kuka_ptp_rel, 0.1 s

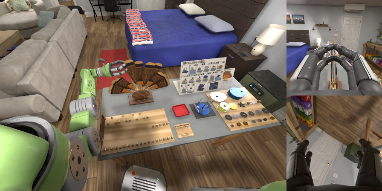R joints 80 -5 59 73 147 106 14, 180 -759 277, 11 -63 -77, 63 64 -44, 126, tips 18 -74 147, 18 74 147, -18 74 147, -18 -74 147. L joints 31 32 37 18 141 -123 40, 657 253 360, 37 -92 15, -93 -38 -1, 0, tips 18 5 145, 18 -6 146, -18 -6 145, -18 5 145. Torso joints 819. Base. Head 12 52. Camera 106 15 803, 60 13 -79, 21 -98 0

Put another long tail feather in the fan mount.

L: PTP_REL {A1 -0.04, A2 0.12, A3 -0.31, A4 -0.10, A5 -0.04, A6 -0.01, A7 -0.29}
